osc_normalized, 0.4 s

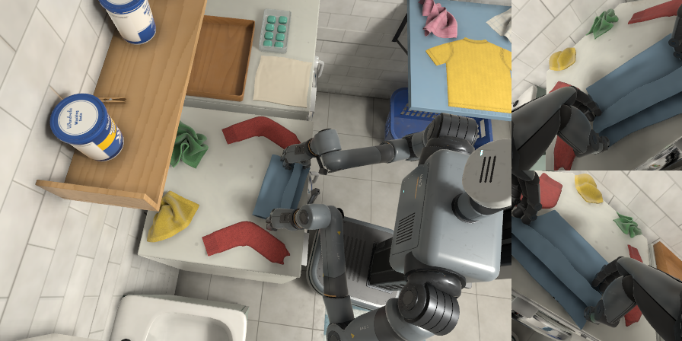R 450 -169 878, -16 -2 -99, 98 12 -16, 40, tips 17 19 124, 26 75 125, 6 75 124, -15 75 121. L 442 45 880, -16 -2 -99, -98 -12 16, 40, tips 17 -18 123, 26 -75 125, 6 -75 124, -15 -75 121. Base. Camera 469 305 2095, 10 -32 -94, -96 -28 0

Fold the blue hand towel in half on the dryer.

[-0.137, -0.006, 0.003, 0.000, 0.000, 0.000, 0.19, 0.000, 0.000, 0.000, 0.000, 0.000, 0.000, 0.000, -0.007, 0.006, 0.000, 0.000, 0.000, -0.133, -0.006, 0.000, 0.000, 0.000, 0.000, 0.17, 0.000, 0.000, 0.000, 0.000, -0.001, -0.007, 0.000, 0.000, 0.000, 0.000, 0.000, 0.000, 0.000, 0.000, 0.000]
